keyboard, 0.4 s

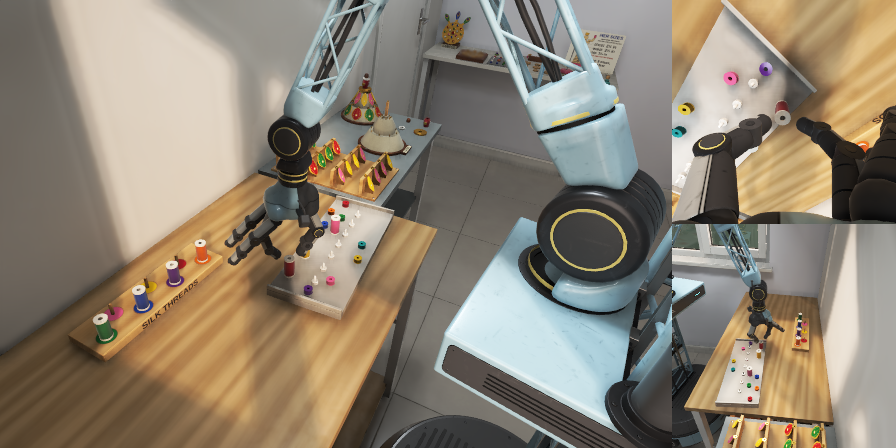R -66 618 759, -4 100 -2, -95 -4 -30, 33, tips 0 -29 176, 30 124 157, 0 27 178, -30 125 156. Camera 713, 4 58 81, 100 -6 0

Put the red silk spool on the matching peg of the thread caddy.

> f4 w1
